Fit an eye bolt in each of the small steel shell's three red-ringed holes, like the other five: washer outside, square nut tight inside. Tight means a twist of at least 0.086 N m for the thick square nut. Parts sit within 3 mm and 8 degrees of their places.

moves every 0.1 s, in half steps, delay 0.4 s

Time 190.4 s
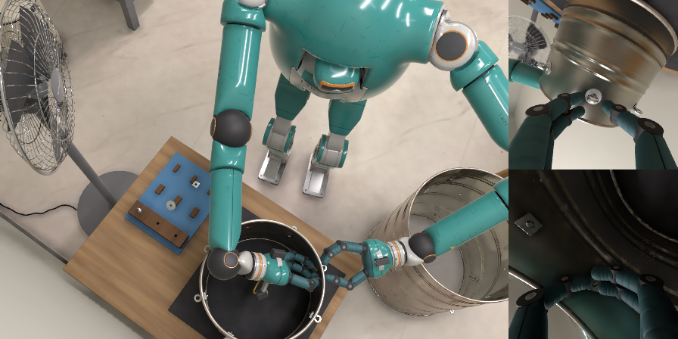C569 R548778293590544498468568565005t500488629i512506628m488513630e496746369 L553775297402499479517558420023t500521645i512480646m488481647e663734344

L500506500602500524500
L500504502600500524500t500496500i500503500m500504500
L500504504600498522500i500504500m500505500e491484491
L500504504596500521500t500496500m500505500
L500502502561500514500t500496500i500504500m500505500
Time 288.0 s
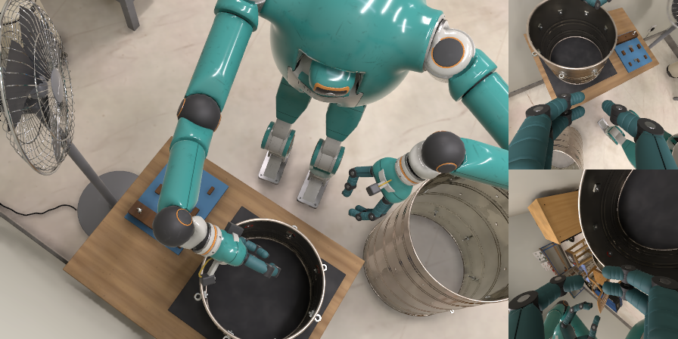C569 R515741291576562481455571554023t500480629i512519630m488519631e479733370 L559738325452587489458488590024t500521645i512480647m488481646e659717334

B521504431
B519503437
B516502446
B512502457
B508502471
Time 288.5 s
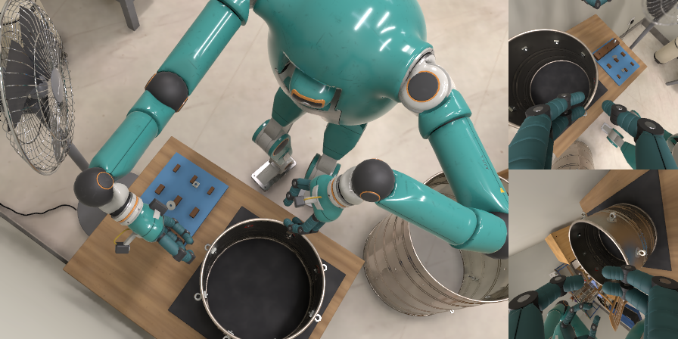C569 R471742299568562460472571564023t500480629i512519630m488519631e457733387 L523739319451587503486488598024t500521645i512480647m488481646e617717298

B504501486
hold
hold
hold
hold
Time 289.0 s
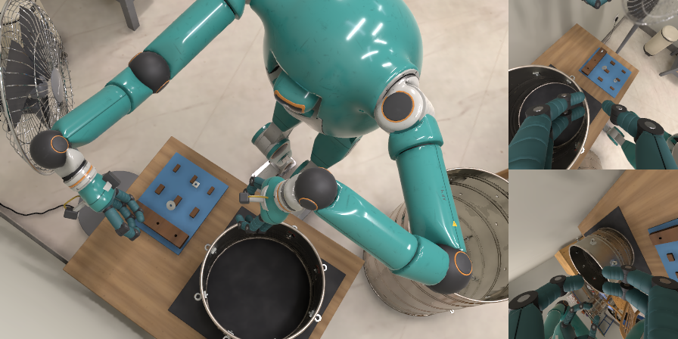C569 R451742308562562451481571568023t500480629i512519630m488519631e450733397 L505739321452587510499488599024t500521645i512480647m488481646e597717287

hold
hold
Re489494509
Re482488516
Re480484516
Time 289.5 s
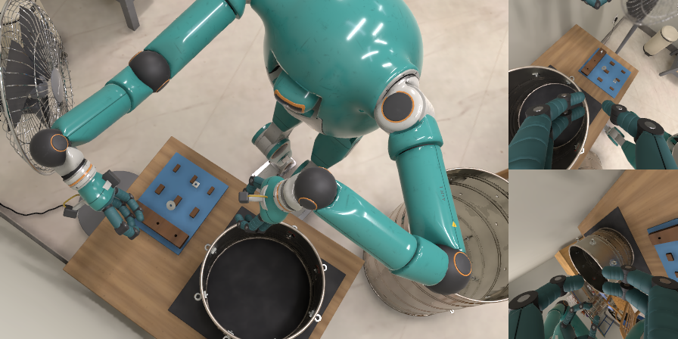C569 R451741308562562452481571568023t500480629i512519630m488519631e449733397 L505739321452587510499488599024t500521645i512480647m488481646e596717286

R500498500e482484516
Re482484516
Re483482514
Re485480515
hold
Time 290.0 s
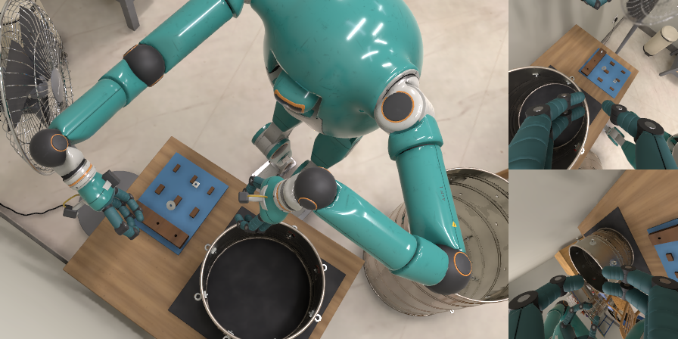C569 R451741308561562452481571568023t500480629i512519630m488519631e447731399 L505738321452587510499488599024t500521645i512480647m488481646e596716286

hold
Re498494504
hold
hold
hold
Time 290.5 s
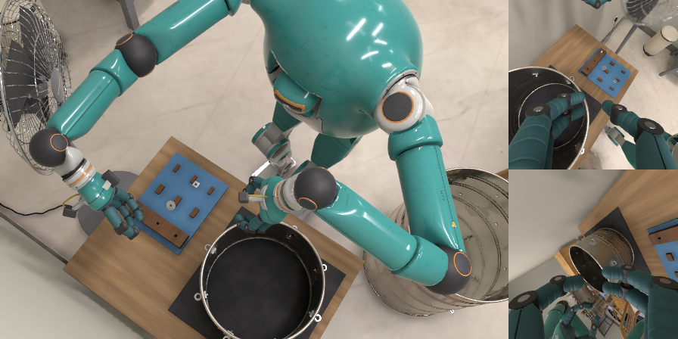C569 R451741309562562452481571568023t500480629i512519630m488519631e443726403 L505739321452587510499488599024t500521645i512480647m488481646e596717286

Rt500498502i500502503m500502502
Rt500487512i500513512m500513511
Rt500468517i500533517m500533517
Rt500455514i500542514m500543514
Rt500463506i500537506m500537506
Rt500478500
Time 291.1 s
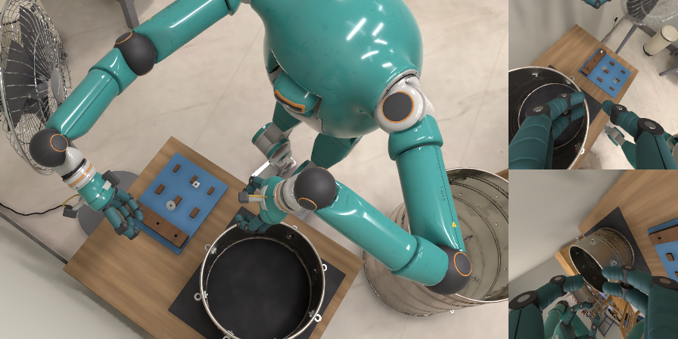C569 R451742309562562452481571568025t500478631i512521632m488520632e442725403 L505739321452587510499488599024t500521645i512480647m488481646e596717286

Rt500488498i500513498m500513498
hold
hold
Rt500499499 Lt500503501i500497501m500497501
Lt500516505i500485504m500484504
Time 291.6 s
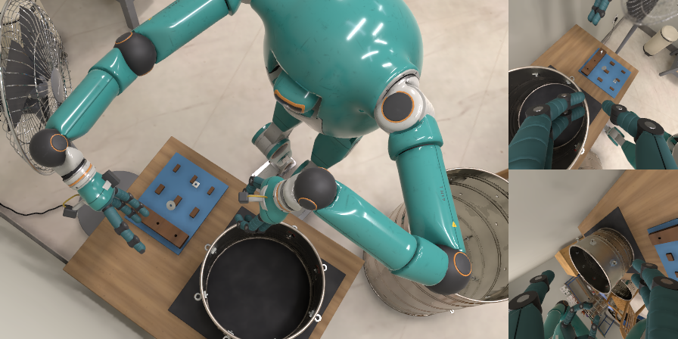C569 R451742309562562452481571568122t500430647i512569648m488568648e442725403 L505739321452587510499488599024t500521645i512480647m488481646e596717286

Lt500534505i500470504m500469504
Lt500542501i500456500m500455500
Lt500536496i500464497m500464497
Lt500522496i500473496m500474496
Lt500513496i500487497m500487497
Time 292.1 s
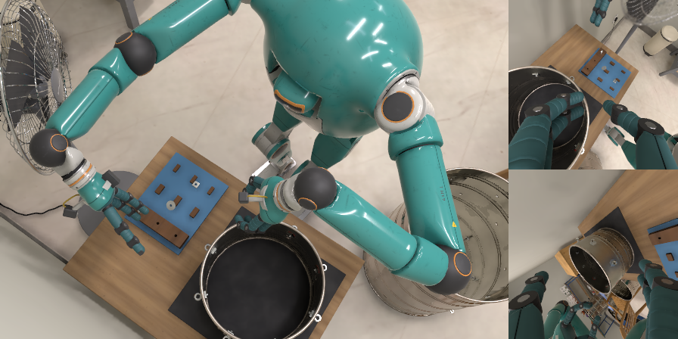C569 R451742309562562452481571568126t500425646i512574647m488573647e442725403 L505739321452587510499488599032t500525647i512476648m488477648e596717286

Lt500507498
hold
Rt500501500i500500499 Lt500500499i500500499m500500499
R498502502500498502500t500510500i500491500m500491500 L500500502t500490500i500509500m500509500
R498508504500494504500t500513500i500489500m500489500 L500500504500496498500t500487500i500511500m500512500
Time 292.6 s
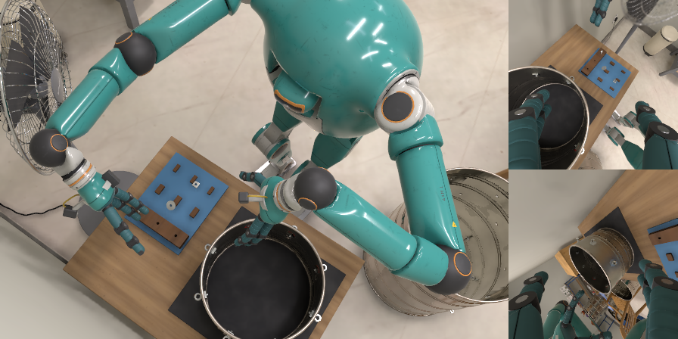C569 R451742309562562452481571568126t500425645i512574647m488573647e442725403 L505739321452587510499488599126t500573646i512427647m488427647e596717286

R495514508499490508500t500511500i500489500m500489500 L501500506502494496500t500488500i500511500m500512500
R495518510499486510500t500508499i500490499m500490499 L501500510503492494500t500491500i500510500m500511500
R495522514501484514500t500506500i500489500m500490500 L501502512503492494500t500494500i500510500m500511500
R492528515500480516500t500506500i500489500m500489500 L501502512503490492500t500495500i500510500m500511500
R490530517500478518500t500506500i500488500m500489500 L501502514503488492500t500494500i500510500m500511500
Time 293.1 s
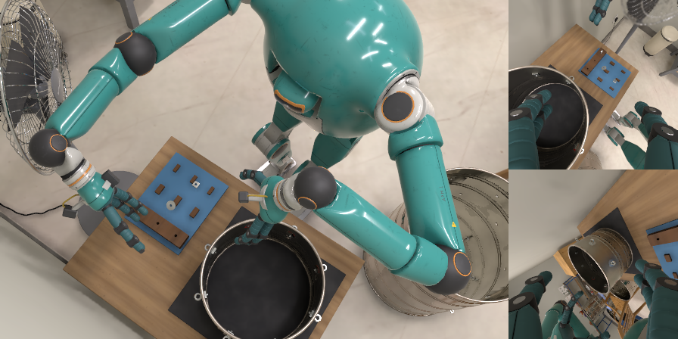C569 R451742309562563453479571567115t500433646i512566647m488566647e442725403 L505739321452587510498488599115t500567646i512434647m488434647e595716286

R490532517500474520500t500507500i500489500m500489500 L500502516503488490500t500493500i500510499m500511496
R490534519500474520500t500508500i500489500m500489500 L502502518505486490500t500492500i500510495m500511492
R490536521500474520500t500508500i500488500m500489500 L502502518505484488500t500492500i500511490m500513485
R492536521500474520500t500508500i500488500m500488500 L502502520505484488500t500492497i500513485m500511487
R492536521500474522500t500509500i500488500m500488500 L502502522505484488500t500492494i500511488m500510492
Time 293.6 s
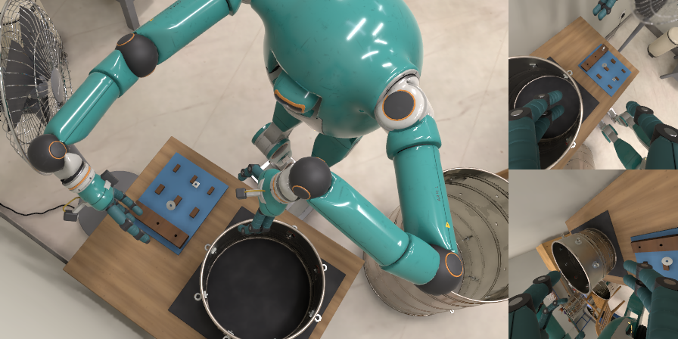C569 R448750313559572464456566561086t500445646i512548647m488548647e444723400 L506739325457590507487486598086t500555646i512450647m488453647e589715286

R490536519500474522500t500509500i500488500m500488500 L502502522505484488500t500491491i500511493m500508497
R490536519500474520500t500511500i500488500m500487500 L502502522505484488500t500489487i500503498m500504499
R492536519500474520500t500512500i500494500m500489500 L502502522505482486500t500489489i500505499m500504499
R492536521500474522500t500512500i500494500m500494500 L502502522505482486500t500491493m500502500
R490536521500474522500t500512500i500496500m500496500 L502502522505482488500t500494497i500503500
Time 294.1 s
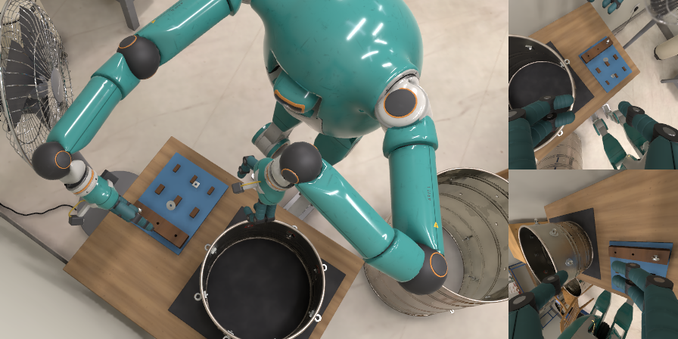C569 R446759319552582477433557548060t500456646i512533647m488534647e445723400 L506740330465594506473484595057t500544643i512468633m488470631e583714286

R490536521500474520500t500501499i500498499m500497499 L502502520505482488500t500499502i500501500
R490536521500474520500t500507498i500492498m500492498 L502504520505484488500t500502503i500504499m500504499
R490536521500474522500t500505500i500499500m500499500 L502504520505484488500t500497500i500501500m500501500
R492536519500474522500t500504500m500501500 L502504522505484488500m500499500
R492536521502474520500t500503501 L502502520505484488500m500498500
